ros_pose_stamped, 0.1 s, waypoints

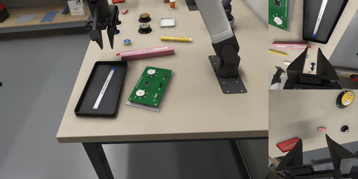R 399 -296 128, -5 3 -100, 5 100 3, 75. L 441 257 105, -7 -20 -98, 99 -12 -4, 32. Camera 300 845 447, 9 -73 -67, -99 -3 -10
right_pose: {position: {x: 0.3989, y: -0.2961, z: 0.1275}, orientation: {x: -0.023, y: -0.999, z: -0.015, w: 0.024}}
right_gripper: {position: 0.0750}
left_pose: {position: {x: 0.4408, y: 0.2569, z: 0.1051}, orientation: {x: 0.743, y: 0.661, z: -0.091, w: 0.052}}
left_gripper: {position: 0.0321}

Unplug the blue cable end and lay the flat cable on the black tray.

finished: true
